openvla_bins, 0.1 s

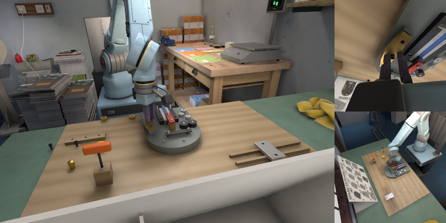R -59 18 589, 4 90 44, 57 -38 73, 15. Camera 349, -4 -90 -44

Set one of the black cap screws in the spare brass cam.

128 128 127 127 114 121 84
